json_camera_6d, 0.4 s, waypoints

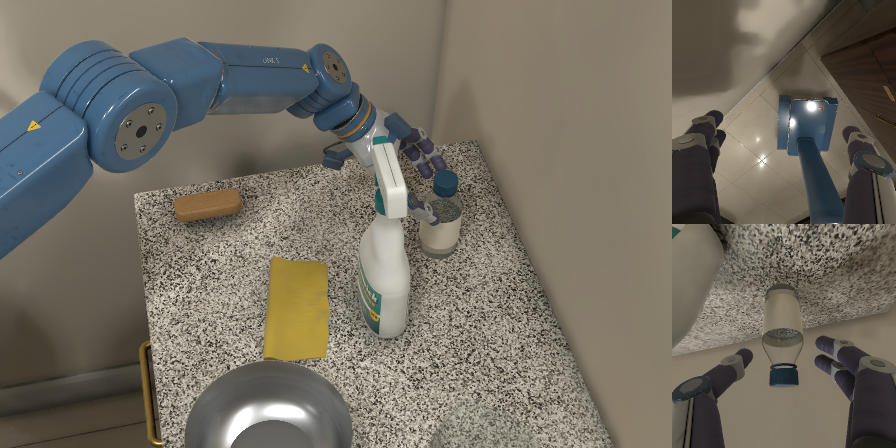R 124 -45 1254, 65 53 54, 8 -76 65, 69, tips 0 -44 146, 12 42 146, -12 42 146. L -624 -165 1257, 0 65 76, 84 41 -34, 126, tips 0 75 145, 12 -74 147, -12 -74 147. Camera 1045, 0 -64 -76
{"right": {"position": [0.124, -0.045, 1.254], "rotation": [-0.755, 0.376, 0.537, 0.081, -0.760, 0.645], "gripper": 0.069, "thumb": [0.000, -0.044, 0.146], "index": [0.012, 0.042, 0.146], "middle": [-0.012, 0.042, 0.146]}, "left": {"position": [-0.624, -0.165, 1.257], "rotation": [0.536, -0.643, 0.547, 0.844, 0.411, -0.343], "gripper": 0.126, "thumb": [0.000, 0.075, 0.145], "index": [0.012, -0.074, 0.147], "middle": [-0.012, -0.074, 0.147]}}

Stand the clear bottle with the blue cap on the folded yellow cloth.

{"right": {"position": [0.141, -0.030, 1.268], "rotation": [-0.754, 0.373, 0.540, 0.086, -0.759, 0.645], "gripper": 0.070, "thumb": [0.000, -0.044, 0.146], "index": [0.012, 0.043, 0.146], "middle": [-0.012, 0.043, 0.146]}, "left": {"position": [-0.625, -0.165, 1.257], "rotation": [0.536, -0.644, 0.547, 0.845, 0.411, -0.343], "gripper": 0.126, "thumb": [0.000, 0.075, 0.145], "index": [0.012, -0.074, 0.147], "middle": [-0.012, -0.074, 0.147]}}
